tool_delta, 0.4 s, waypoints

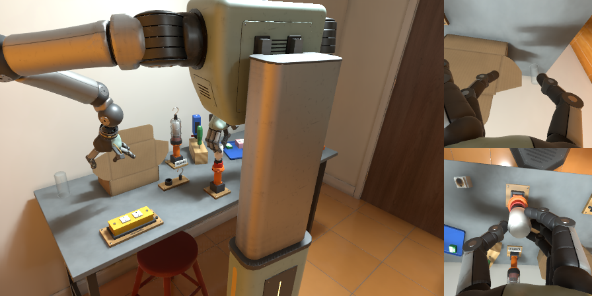R 13 539 1136, 1 100 -3, -65 -2 -76, 33, tips 0 -24 145, 23 19 145, 0 27 147, -23 19 146. L -410 542 971, -30 91 30, -72 -1 -70, 63, tips 0 41 145, 23 -102 129, 0 -40 146, -23 -102 129. Camera 1518, 2 43 90, 100 -5 0

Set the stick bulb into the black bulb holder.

R501498501498498608486t500502500i500500500m500496500r500500500 L500500500500500500501t500500500i500501501m500500500r500501501
